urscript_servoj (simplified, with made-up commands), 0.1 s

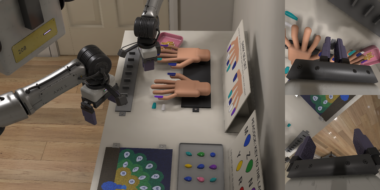R joints 95 36 -84 104 96 -98 69, 505 -142 275, 0 0 -100, 0 -100 0, 94. L joints 81 64 -99 131 76 -80 -62, 371 269 97, 0 0 -100, -75 66 0, 13. Torso joints 390. Base. Camera 1234 -853 1232, -46 58 -67, 81 58 -6
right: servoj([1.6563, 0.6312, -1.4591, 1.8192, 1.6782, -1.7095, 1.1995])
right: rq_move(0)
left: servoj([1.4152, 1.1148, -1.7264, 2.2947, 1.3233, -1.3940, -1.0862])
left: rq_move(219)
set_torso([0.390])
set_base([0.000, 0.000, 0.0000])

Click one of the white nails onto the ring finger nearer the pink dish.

right: servoj([1.6566, 0.6310, -1.4595, 1.8187, 1.6782, -1.7103, 1.1993])
left: servoj([1.4135, 1.2974, -1.7404, 2.3300, 1.3107, -1.3710, -1.4303])
left: rq_move(255)
set_base([0.000, 0.000, -0.0001])
